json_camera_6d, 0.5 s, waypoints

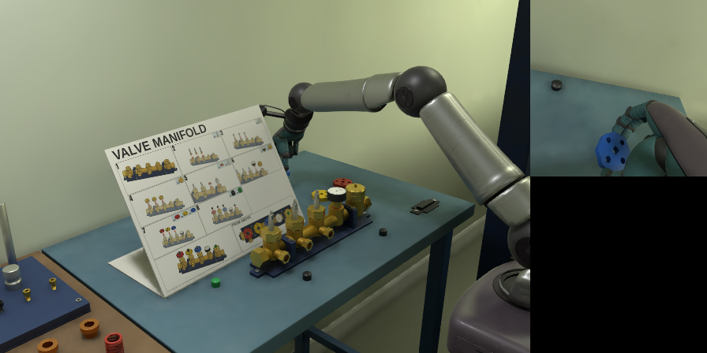R 40 -19 1550, -5 97 25, -27 -25 93, 47, tips 15 16 124, 23 77 125, 6 77 125, -10 41 57, -21 41 52. Base. Camera 632, -1 -92 -38
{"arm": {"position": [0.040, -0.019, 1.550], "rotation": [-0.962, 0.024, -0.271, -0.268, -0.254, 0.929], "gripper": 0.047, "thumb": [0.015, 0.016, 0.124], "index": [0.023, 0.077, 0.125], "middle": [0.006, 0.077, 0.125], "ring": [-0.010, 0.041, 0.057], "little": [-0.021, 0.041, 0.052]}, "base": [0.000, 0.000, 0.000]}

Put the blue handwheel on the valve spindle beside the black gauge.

{"arm": {"position": [0.090, -0.033, 1.465], "rotation": [-0.863, 0.050, -0.503, -0.503, -0.187, 0.844], "gripper": 0.032, "thumb": [0.016, 0.030, 0.122], "index": [0.023, 0.071, 0.124], "middle": [0.006, 0.071, 0.124], "ring": [-0.010, 0.042, 0.056], "little": [-0.022, 0.042, 0.051]}, "base": [0.000, 0.000, 0.000]}
